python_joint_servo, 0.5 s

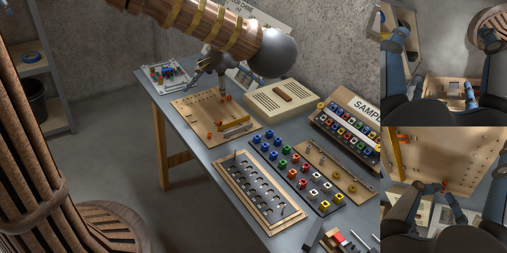R joints 60 64 -109 105 52 -84 23, 612 -298 72, 7 -12 -99, 86 51 0, 18, tips 0 -19 179, 146 0 158, 0 19 179, -146 0 157. L joints 3 75 94 125 -75 -96 -15, 293 653 277, 0 0 -100, 39 -92 0, 195, tips 0 110 179, 110 0 179, 0 -110 179, -110 0 179. Torso joints 532. Base. Camera -300 -779 788, 61 43 -66, 57 -82 0
right.servo_j([1.041, 1.119, -1.898, 1.840, 0.910, -1.460, 0.396])
right.gripper.move(0.018)
right.move_thumb(0.000, -0.019, 0.179)
right.move_index(0.146, 0.000, 0.158)
right.move_middle(0.000, 0.019, 0.179)
right.move_ring(-0.146, 0.000, 0.157)
left.servo_j([0.048, 1.305, 1.635, 2.187, -1.313, -1.673, -0.264])
left.gripper.move(0.195)
left.move_thumb(0.000, 0.110, 0.179)
left.move_index(0.110, 0.000, 0.179)
left.move_middle(0.000, -0.110, 0.179)
left.move_ring(-0.110, 0.000, 0.179)
torso.move(0.532)
base.move(0.000, 0.000, 0.000)

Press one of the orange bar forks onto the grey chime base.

right.servo_j([1.038, 1.084, -1.928, 1.790, 0.874, -1.419, 0.374])
right.move_index(0.146, 0.000, 0.157)
